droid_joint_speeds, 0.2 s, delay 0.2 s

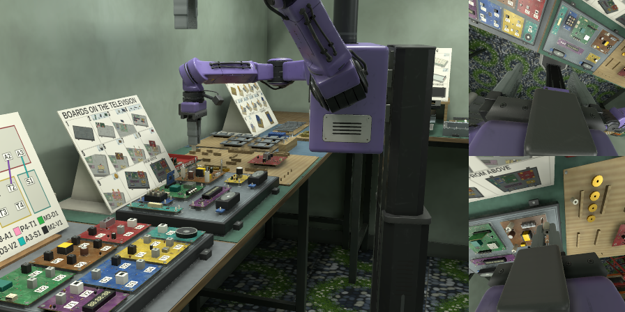R joints 78 62 100 109 -59 -112 95, 483 -268 936, 0 -1 -100, -21 -98 1, 13. L joints 153 41 66 92 10 -139 102, 407 196 1287, 0 0 -100, 0 -100 0, 94. Torso joints 748. Base. Camera 133 1513 1275, 12 -97 -21, -99 -13 1

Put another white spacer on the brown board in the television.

[0.01, 0.00, -0.01, 0.00, 0.00, 0.00, 0.00, 1.00, 0.00, 0.01, 0.00, 0.00, 0.00, 0.00, 0.00, 0.00, 0.000, 0.000, 0.000, 0.00]
